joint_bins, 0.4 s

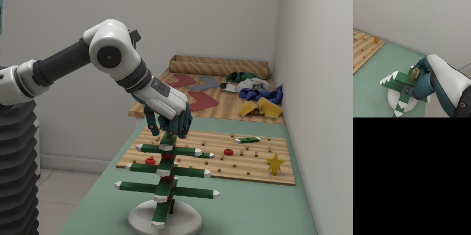R joints 41 47 81 60 -81 13, 572 -476 209, 5 39 -92, 98 -18 -2, 23, tips 15 20 124, 15 74 125, 6 43 74, -10 40 64, -21 39 60. Torso joints 304. Base. Camera 536 -1452 513, 5 96 -27, 100 -4 5

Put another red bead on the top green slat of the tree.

131 129 127 129 125 128 62 128 128 128 128 128 128 128 128 128 128 128 129 128 128 128 128 128 128 128
